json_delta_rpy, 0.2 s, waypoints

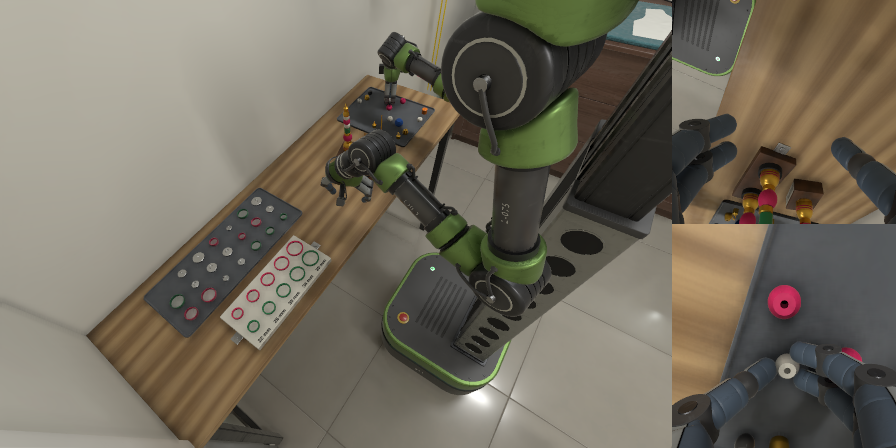R 548 -386 841, 1 0 -100, -44 90 0, 10, tips 0 -14 146, 12 13 147, -12 14 146. L 376 144 936, 10 -25 -96, 93 37 0, 71, tips 0 45 145, 12 -43 146, -12 -43 147. Base. Camera 29 603 1629, 38 -42 -82, -82 -57 -8

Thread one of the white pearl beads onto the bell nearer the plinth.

{"right": {"position": {"x": -9.1, "y": 30.3, "z": 40.0}, "rotation": {"roll": 0.1, "pitch": 0.1, "yaw": 0.4}, "grip": 0.05, "thumb": {"thumb_x": 0.0, "thumb_y": 1.8, "thumb_z": -0.6}, "index": {"index_x": 0.0, "index_y": -1.5, "index_z": -0.6}, "middle": {"middle_x": 0.0, "middle_y": -0.9, "middle_z": -0.4}}, "left": {"position": {"x": 0.1, "y": 0.3, "z": -0.3}, "rotation": {"roll": 0.0, "pitch": 0.2, "yaw": -0.5}, "grip": 0.57, "thumb": {"thumb_x": 0.0, "thumb_y": -0.3, "thumb_z": -0.1}, "index": {"index_x": 0.0, "index_y": 0.3, "index_z": 0.0}, "middle": {"middle_x": 0.0, "middle_y": 0.1, "middle_z": -0.1}}, "base": {"forward": 0.0, "left": -0.7, "turn_left": 0.0}}
